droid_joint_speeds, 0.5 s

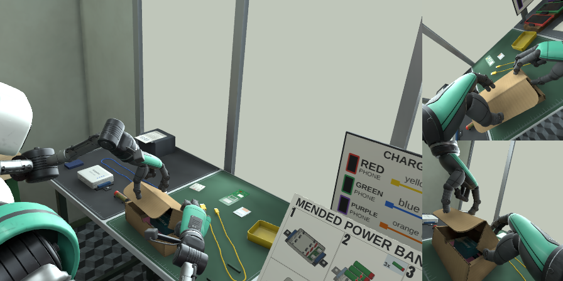R joints 23 55 -29 119 80 -14 0, 517 -86 98, 33 71 -62, 71 25 66, 44, tips 16 17 124, 24 77 125, 7 77 125, -10 41 66, -21 39 60. L joints 71 23 -53 115 38 -107 58, 493 20 152, 0 0 -100, -100 9 0, 62, tips 15 -9 124, 24 -85 125, 6 -85 125, -10 -40 66, -21 -39 59. Torso joints 222. Base. Camera -108 -773 751, 67 63 -40, 70 -71 5

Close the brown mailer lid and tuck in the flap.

[0.00, 0.00, 0.00, 0.00, 0.00, 0.00, 0.00, 0.50, -0.003, -0.002, 0.001, 0.000, 0.000, 0.000, -0.002, 0.002, 0.000, 0.000, 0.000, 0.000, 0.000, 0.000, 0.000, -0.16, 0.18, -0.16, 0.29, -0.42, 0.26, 0.12, 0.62, 0.002, -0.033, -0.004, 0.000, 0.020, -0.002, 0.000, 0.016, -0.003, 0.000, 0.000, -0.006, 0.001, 0.000, -0.005, 0.000, 0.000, 0.000, 0.000]
